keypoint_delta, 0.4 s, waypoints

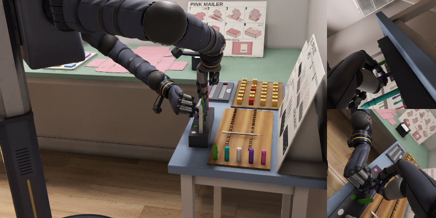R 107 484 1225, 0 100 -1, -2 1 100, 1, tips 16 39 124, 24 54 125, 6 55 126, -10 42 56, -22 42 51. L 103 549 1228, 93 26 -27, 28 -1 96, 0, tips 15 -37 123, 16 -56 125, 7 -45 63, -10 -43 56, -22 -42 51. Base. Camera 615, -2 39 92, 100 5 0

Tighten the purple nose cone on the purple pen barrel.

R498501501492500507508500495t501511496i499496499m500493497r500499501l500500500 L500500500501501505498501496t503480492i504520492m500500501r500501500l500500500 B500500500
